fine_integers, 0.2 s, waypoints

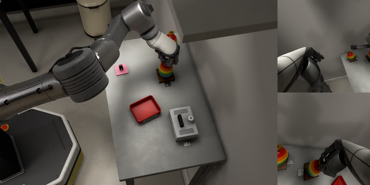R 720 -269 109, 1 0 -100, 59 -81 1, 6, tips 16 37 134, 26 65 136, 6 54 132, -11 44 64. L 674 4 313, 0 0 -100, -100 0 0, 104, tips 9 10 133, 25 -112 135, 7 -113 135, -11 -113 131. Base. Camera 339 -782 969, 23 45 -87, 88 -47 -1
71950,-26858,10948,29817,9704,125,579,1645,3743,13351,2609,6469,13585,575,5415,13156,-1063,4387,6423,67413,417,31266,-22222,22200,48,10370,877,993,13308,2488,-11244,13485,650,-11258,13531,-1132,-11324,13128,0,0,0

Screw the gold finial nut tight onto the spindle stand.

72125,-26680,10946,30957,4444,75,0,1947,6758,11949,2219,4525,12778,573,5220,13110,-1063,4495,6122,67460,436,31234,-22223,22208,27,10370,877,993,13308,2488,-11244,13485,650,-11258,13531,-1132,-11325,13128,-18,8,4
